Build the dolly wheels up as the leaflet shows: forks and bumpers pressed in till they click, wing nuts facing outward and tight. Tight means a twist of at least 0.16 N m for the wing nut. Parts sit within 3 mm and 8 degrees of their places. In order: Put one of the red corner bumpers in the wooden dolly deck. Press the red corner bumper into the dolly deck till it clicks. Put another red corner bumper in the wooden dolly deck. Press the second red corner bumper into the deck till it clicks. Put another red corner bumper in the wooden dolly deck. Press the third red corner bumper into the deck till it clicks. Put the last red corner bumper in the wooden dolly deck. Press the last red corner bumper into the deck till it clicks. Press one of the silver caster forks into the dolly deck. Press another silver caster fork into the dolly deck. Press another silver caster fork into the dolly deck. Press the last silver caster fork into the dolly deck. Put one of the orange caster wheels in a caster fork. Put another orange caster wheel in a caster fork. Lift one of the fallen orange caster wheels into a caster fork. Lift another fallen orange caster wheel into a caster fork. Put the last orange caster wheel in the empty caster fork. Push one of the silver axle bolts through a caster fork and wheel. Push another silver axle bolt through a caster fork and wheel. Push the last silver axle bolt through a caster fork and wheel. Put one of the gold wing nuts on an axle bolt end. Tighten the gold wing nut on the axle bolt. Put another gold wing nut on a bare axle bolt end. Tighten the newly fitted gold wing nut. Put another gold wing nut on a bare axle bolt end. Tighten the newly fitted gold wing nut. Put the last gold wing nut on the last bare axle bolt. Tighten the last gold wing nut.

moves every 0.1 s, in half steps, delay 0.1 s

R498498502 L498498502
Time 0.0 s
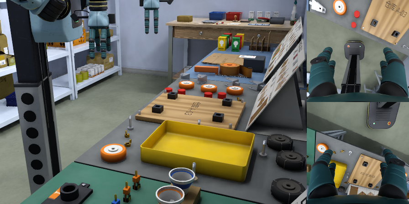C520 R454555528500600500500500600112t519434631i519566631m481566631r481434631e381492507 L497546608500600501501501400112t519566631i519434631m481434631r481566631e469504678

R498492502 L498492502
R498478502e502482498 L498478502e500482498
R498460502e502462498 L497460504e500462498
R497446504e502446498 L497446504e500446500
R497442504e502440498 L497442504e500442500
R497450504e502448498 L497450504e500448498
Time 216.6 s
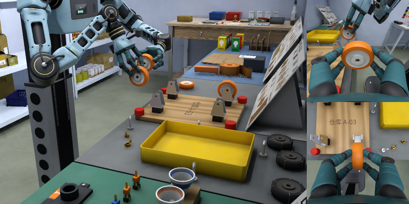C520 R482577551545587482462500407018t519482630i519516630m481517631r481483631e408568518 L494580597462523410408499538063t519539631i519460631m481461631r481537631e468550707

L632516431
L610522438
L584518450
L551512469
hold
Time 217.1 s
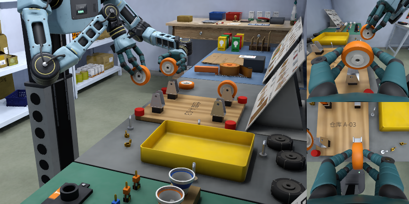C520 R483576550546587481463500407018t519482630i519516630m481517631r481483631e408568517 L517583584462521410408500539063t519539631i519460631m481461631r481537631e481559684

Rt500510497
R496498501
hold
hold
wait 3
R494498501 L496498499
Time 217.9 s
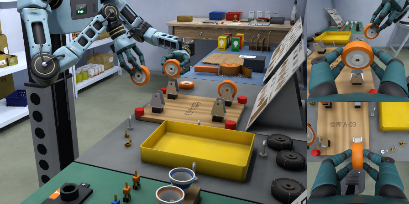C520 R483576550546587481463500407018t519482630i519516630m481517631r481483631e408568517 L518583584463522410407500538063t519539631i519460631m481461631r481537631e481559683

hold
hold
hold
hold
R522502491 L502532502491500503500
R545506483500502498500 L504562503487500506500
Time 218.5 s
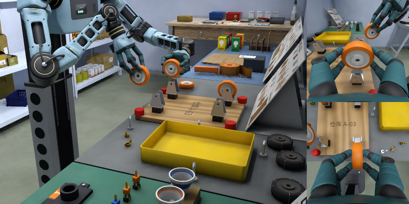C520 R483576550546587481463500407018t519482630i519516630m481517631r481483631e408568517 L518583583463522410407500538063t519539631i519460631m481461631r481537631e481559683

R564510475 L504564503487500506500
R571512472 Li501521497m501519497r501484498
R562518475500502498500e528492500
R550528479e518494499 Li501521497m501519497r501484498
R534540487e505498497 Li501521497m501519497r501484498
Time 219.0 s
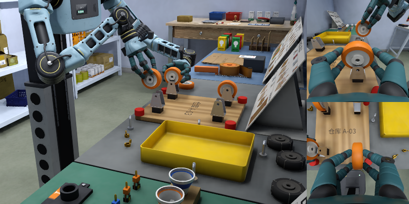C520 R495579546546587481461500408018t519482630i519516630m481517631r481483631e413567518 L519592584463515408407500538063t519539631i519460631m481462631r481537631e480562678

R524546491 Li501521497m501519497r501484498
R511536494 Li501521497m501519497r501484498
R505522497 Li501521497m501519497r501484498
Li501521497m501519497r501484498
Li501521497m501519497r501484498
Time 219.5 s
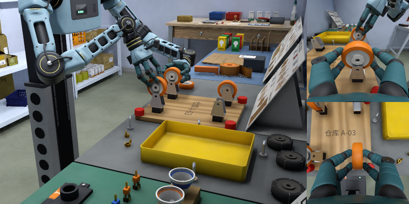C520 R499586544546586481461500408018t519482630i519516630m481517631r481483631e413567518 L519592584463515408407500538063t519539631i519460631m481462631r481537631e480562678

Li501521497m501519497r501484498
Li501521497m501519497r501484498
Li501521497m501519497r501484498
Ri500482493r500521491 Li501521497m501519497r501484498
Li501521497m501519497r501484498
R496502499 L498502500i501521497m501519497r501484498
R496506499 L498506500i501521497m501519497r501484498
R498512500 L498510500i501521497m501519497r501484498
R498514502 L498512500i501521497m501519497r501484498
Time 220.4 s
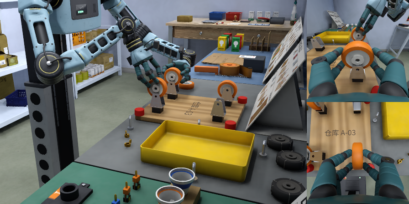C520 R499587544547586481461500408018t519482630i519516630m481517631r481483631e412567518 L519593584463515408407500538063t519539631i519460631m481462631r481537631e480562678

Li501521497m501519497r501484498
Li501521497m501519497r501484498
Li501521497m501519497r501484498
Li501521497m501519497r501484498
Li501521497m501519497r501484498
Li501521497m501519497r501484498
R498502500 L498502502i501521497m501519497r502484498
R498514498 L496514501i501521497m501519497r502484498
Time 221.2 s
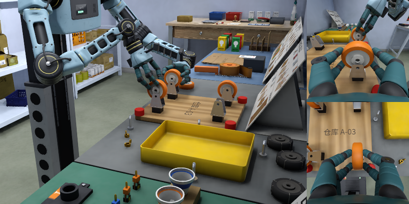C520 R499588544547586481461500408018t519482630i519516630m481517631r481483631e412567518 L519594584463515408407500538063t519539631i519460631m481462631r481537631e480562677

R500528498 L496528501i502521497m502519497r502484498
R500534498 L496534501i502521497m502519497r502484498
R500528500 L498530500i502521497m502519497r502484498
R498518500 L498520500i502521497m502519497r502484498
Li502521497m502519497r502484498
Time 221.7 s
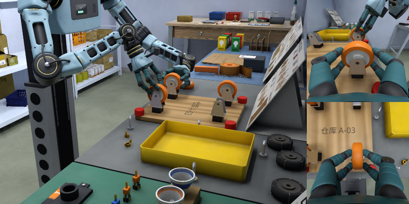C520 R499593544546586481461500408018t519482630i519516630m481517631r481483631e410568518 L519599584463515408407500538063t519539631i519460631m481462631r481537631e480563674

Li502521497m502519497r502484498
Li502521497m502519497r502484498
Li502521497m502519497r502484498
Li502521497m502519497r502484498
Rt500508497i500486494m500485494r500516493 Lt500490499i501516498m501514498r501488499
Rt500503499i500495498m500495498r500505498 Lt500497500i500505500m500505500r500496500
Rt500499500i500501500m500501500r500499500 Lt500501500i500499500m500499500r500501500
Rt500497500i500503500m500503500r500497500 Lt500503500i500497500m500497500r500503500
Rt500496500i500503500m500503500r500497500 Lt500503500i500497500m500497500r500503500
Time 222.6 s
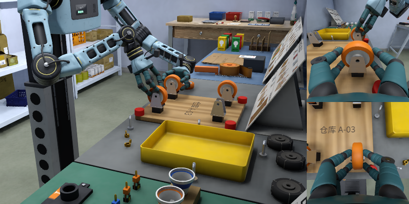C520 R499594544547586481461500408021t519481630i519518630m481518631r481481631e409568519 L519600584463515408407500538066t519540631i519458631m481460631r481538631e480563673

hold
Rt500499500i500502500m500503500r500498500
R498500500i500503500m500503500r500498500
Rt500500501r500498500
hold
Rt500499500
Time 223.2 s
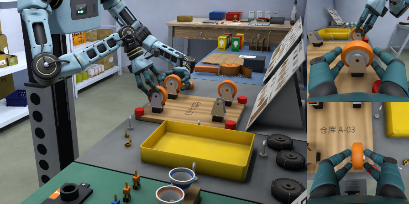C520 R499594544547586481461500408030t519477631i519523631m481523631r481477631e409568518 L519600584463515408407500538070t519543631i519456631m481458631r481541631e480563673

Rt500499500i500501501
hold
Lr500502500
Li500501500
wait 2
Rt500493500i500507500m500507500r500493500 Lt500507500i500494500m500492500r500508500
hold
Li500494500
Rt500498500
hold
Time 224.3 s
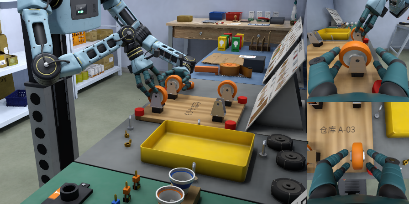C520 R499594544547586481461500408043t519470631i519529631m481529631r481471631e409568518 L519600584463515408407500538081t519549631i519452631m481451631r481549631e480563673

hold
R496494501 L499498504
R491486503 L500498510
R487472506 L503498519
R481454507e511494496 L506498525
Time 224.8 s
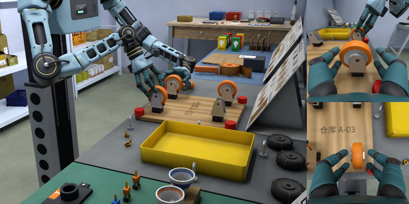C520 R499594544547586481461501408044t519470631i519530631m481530631r481470631e409568518 L519600584463515408407500538083t519549631i519450631m481450631r481550631e480563674

R478438509e517492496 L511498532
R476426509e523492497 L514498539
R481434507e522492499 L517490547
R485456506 L522480558
R491478503 L518474553
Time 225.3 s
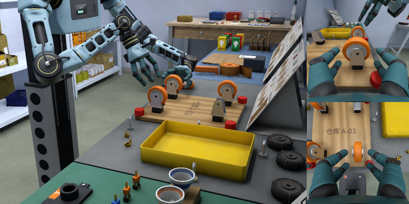C520 R495583546547586481461501408044t519470631i519530631m481530631r481470631e412567518 L522600590463515408407500538083t519549631i519450631m481450631r481550631e481562676

L513480536
hold
hold
hold
hold
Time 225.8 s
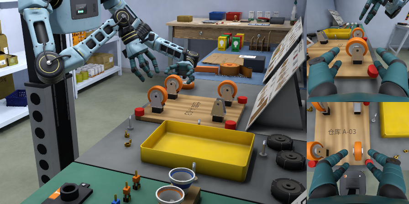C520 R495580546547586481461500408044t519470631i519530631m481530631r481470631e413567518 L525597597463515408407500538083t519549631i519450631m481450631r481550631e481560680

hold
R498484500 L498482502
R498470500 L498468500e503490519
R498462500 L498460500
R498464502 L498464500
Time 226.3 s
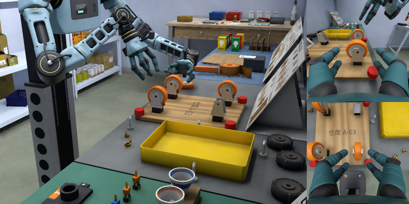C520 R495577546547586481461501408044t519470631i519530631m481530631r481470631e414566518 L525593597463515408407500538083t519549631i519450631m481450631r481550631e481559682

R498474500 L496476501
L496486499498500500500
hold
L498496500
hold
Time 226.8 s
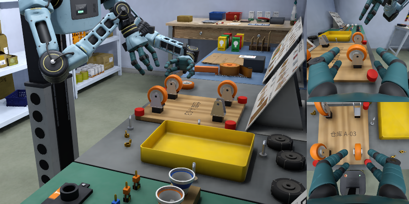C520 R495574546547586481461500408044t519470631i519530631m481530631r481470631e416566518 L525590597463515408407500538083t519549631i519450631m481450631r481550631e481559684

hold
B502500503
B508501514
R498500500 B517502529
B527504544
B535506556
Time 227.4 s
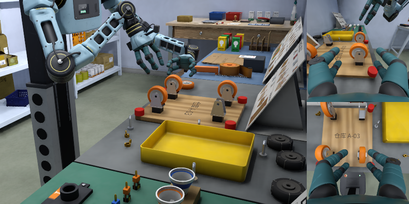C520 R504573551548586484468501405044t519470631i519530631m481530631r481470631e429566518 L530590605469515406405501531083t519549631i519450631m481450631r481550631e482559687

B541507566
B545508573
B546508577
B546508577
B544508574
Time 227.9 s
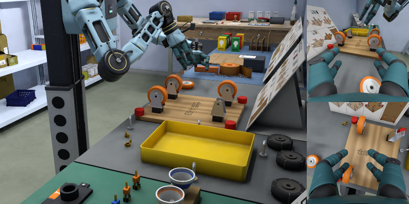C520 R540574575550586497493500400044t519470631i519530631m481530631r481470631e474566524 L551590634494515401400500506083t519549631i519450631m481450631r481550631e482559701

B541507567
B534506557
B526504544
B517502529
B508501513
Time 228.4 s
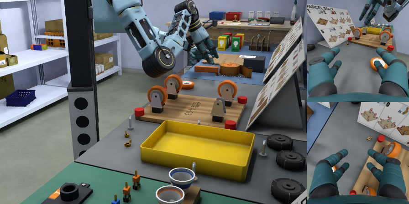C520 R559574598550587506511500401044t519470631i519530631m481530631r481470631e502566534 L561591657512514402401500488083t519549631i519450631m481450631r481550631e480559711

hold
hold
hold
hold
hold
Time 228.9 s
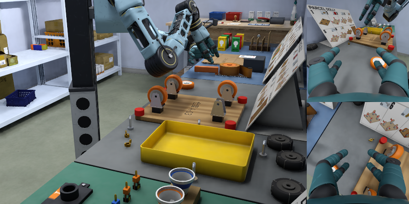C520 R559574599550586506512500401044t519470631i519530631m481530631r481470631e505566536 L560590659513514402401501487083t519549631i519450631m481450631r481550631e480559712

hold
hold
hold
hold
Le499514482
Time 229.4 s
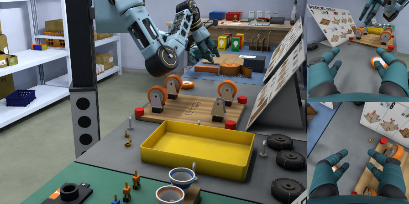C520 R560574599550586506512500401044t519470631i519530631m481530631r481470631e505566536 L560590659513514402401501487083t519549631i519450631m481450631r481550631e480559712

Le497524469
Le496532459
hold
Le500518476
hold
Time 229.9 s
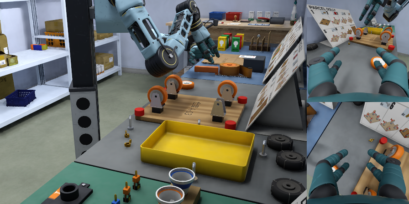C520 R560574599550586506512500401044t519470631i519530631m481530631r481470631e505566536 L560590659513514402401501487083t519549631i519450631m481450631r481550631e479563707

hold
hold
hold
R495502503490480500500t500498500i500502500m500503500r500498500 L486484524507490507500
R490506511479458503500t500486500i500514500m500515500r500486500 L472470552514478514500
R487512516467434503500t500479500i500521500m500521500r500479500 L457452587521464521500
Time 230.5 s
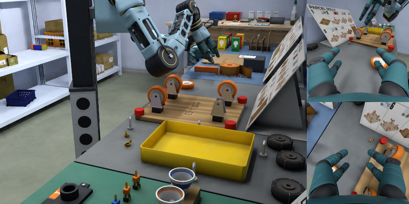C520 R560574599550587507516498401046t519469631i519531631m481531631r481469631e506565536 L560589660515516402401499485083t519549631i519450631m481450631r481550631e475563709

R483514522459418502500 L444440605524456526500
R482516524457408504500 L438432614524450528500
R482516524455404503500e541464484 L438428616524448530500
R482516524457402504500e541462486 L438426614522446528500
R484516524459400502500 L443428609520448525500
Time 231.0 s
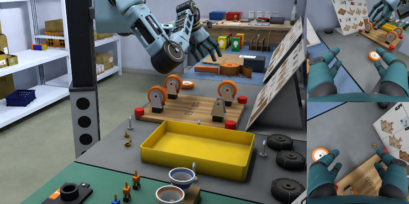C520 R557577604544589508561477424085t519449631i519550631m481550631r481450631e511561534 L551580679537534413410488457083t519550631i519450631m481450631r481550631e455554722

R482516524461400502500 L450438592517454521500
R482516524463400503500 L461450571512464516500
R483518522464400501500 L475468543507478509500
R482518524465398501500 L487482522503488505500
R482516524467398501500
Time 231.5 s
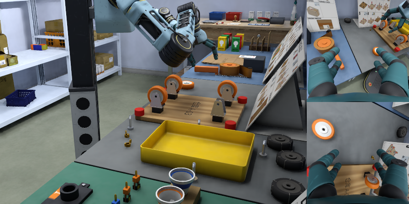C520 R554580609536593511593465486086t519449631i519551631m481551631r481449631e518555532 L543570697554549432429483432083t519550631i519450631m481450631r481550631e437540728

R482516524469396501500
R482516524472396500500
R482516524472396498500
R482516524474396498500
R482516524476396496500e527468508
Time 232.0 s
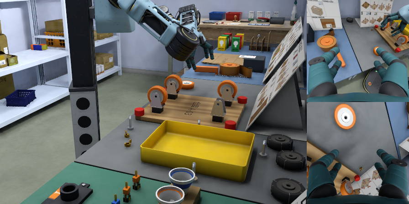C520 R551584614528595513578470555086t519449631i519551631m481551631r481449631e523549533 L542569698555550433430483430083t519550631i519450631m481450631r481550631e436540728

R482516524478394497500
R482516524480394497500
R484516524480394497500
R482516524482394495500
R483518522484394496500
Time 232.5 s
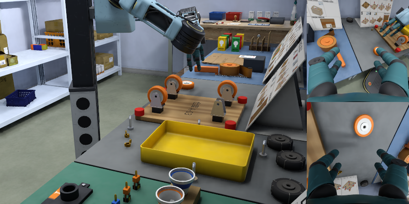C520 R547587619520597515521481596086t519449631i519551631m481551631r481449631e528544535 L542569698555550433430483430083t519550631i519450631m481450631r481550631e436540728

R482516524487392494500
R482516524489392494500
R482516524491392493500
R482516524493394493500
R482518524493394493500
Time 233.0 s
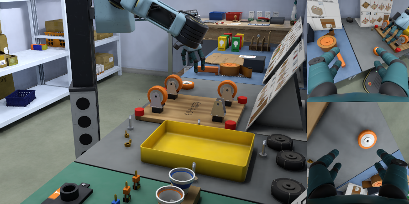C520 R544591624510598517445491583086t519449631i519551631m481551631r481449631e532540539 L542569698555550433430483430083t519550631i519450631m481450631r481550631e435540728

R482516524495392491500
R482518524497392491500
R482516524499392492500
R482516524501396492500
R485514520501410492500
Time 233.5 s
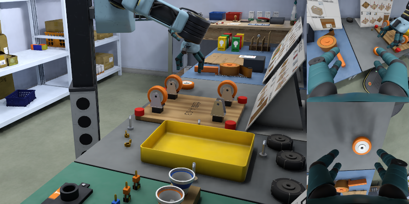C520 R541594629503598519406496533086t519449631i519551631m481551631r481449631e533538542 L542569698555550433430483430083t519550631i519450631m481450631r481550631e435540728

R488510514503430492500
R493506507503456494500
R496502501
hold
hold
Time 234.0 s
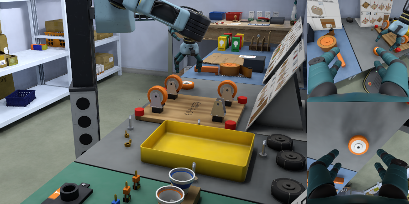C520 R539596632498598520401500488086t519449631i519551631m481551631r481449631e534536545 L542569698555550433430483430083t519550631i519450631m481450631r481550631e435540728

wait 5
L499498496
hold
hold
hold
R496530501
R495558505
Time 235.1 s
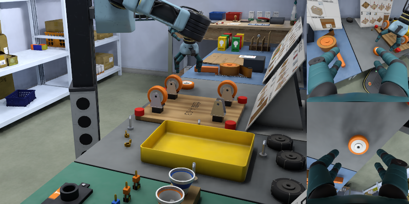C520 R539596632498598520401500488086t519449631i519551631m481551631r481449631e534537545 L542569698555550433430483430083t519550631i519450631m481450631r481550631e436540728

R493580505
R495580503500498500500
R496574499
R496564497
R496548497
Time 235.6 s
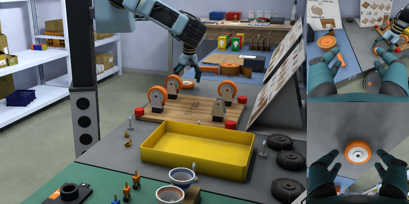C520 R538611633497598520401499487086t519449631i519551631m481551631r481449631e532542547 L542569698555550433430483430083t519550631i519450631m481450631r481550631e436540728

R498532498
hold
hold
hold
hold
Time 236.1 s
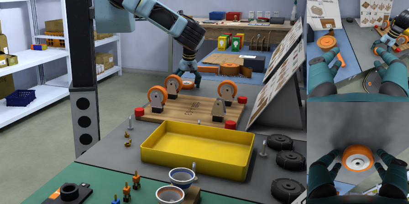C520 R538616633497598520401500487086t519449631i519551631m481551631r481449631e531544548 L542569698555550433430483430083t519550631i519450631m481450631r481550631e436540728

Rt500506500i500495500m500493500r500506500
Rt500512500i500489500m500487500r500512500
Rt500512500i500489500r500512500
Rt500511500i500489500m500489500r500512500
Rt500505500i500496500m500495500r500505500
Rt500499500i500500499m500500501r500499500
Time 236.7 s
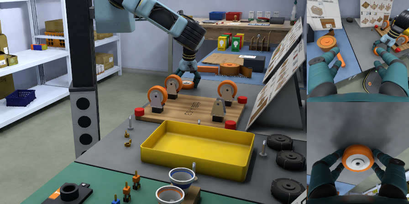C520 R538616633497598520401500487063t519461631i519540631m481540631r481460631e530544548 L542569698555550433430483430083t519550631i519450631m481450631r481550631e436540728

Rt500505500i500493500m500491500r500508500
Rt500510498i500484498m500483498r500516498
R498498498t500515498i500478497m500476496r500523497
R498490498
R498476498
R498456498e513476494
R498442498
R498450498
hold
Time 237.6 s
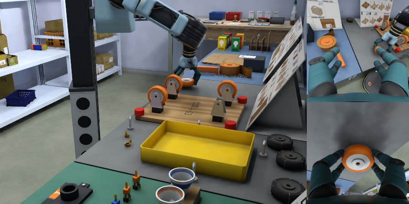C520 R538611633497598520401500487060t519463631i519539631m481539631r481461631e532542547 L542569698555550433430483430083t519550631i519450631m481450631r481550631e436540728

hold
hold
hold
hold
R498498500e488520500
Re468552499
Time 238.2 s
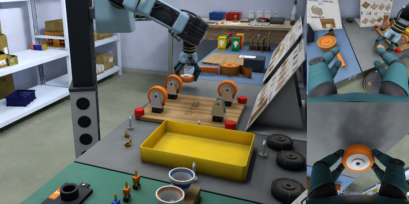C520 R538607633497598520401500487060t519463631i519539631m481539631r481461631e533541547 L542569698555550433430483430083t519550631i519450631m481450631r481550631e436540728

Re445582500
Re430598506
Re417602516
R499500496e409598525
Re402590536
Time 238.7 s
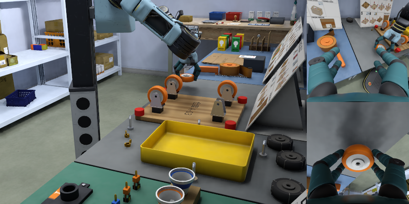C520 R538607634496598521401499486060t519463631i519539631m481539631r481461631e520557548 L542569698555550433430483430083t519550631i519450631m481450631r481550631e436540728

Re398580547
R499502496e401568552
R499502494e427546542
hold
hold
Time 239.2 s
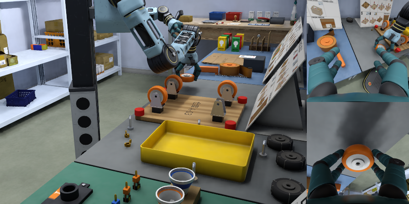C520 R538607634496598521401499486060t519463631i519539631m481539631r481461631e504569556 L542569698555550433430483430083t519550631i519450631m481450631r481550631e436540728

hold
R498498498500502498500
hold
hold
R514474490506522501500
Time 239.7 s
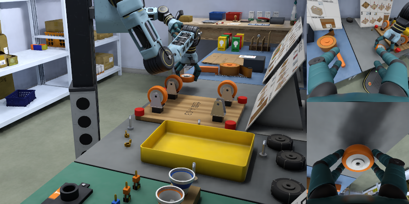C520 R538607633497598521401500487060t519463631i519539631m481539631r481461631e503570557 L543569698555550433430483430083t519550631i519450631m481450631r481550631e436540728

R531448482514544504500
R551416471521570509500
R562398465526586514500
R569388458530594519500e490504511
R570388450533596521500e489504517
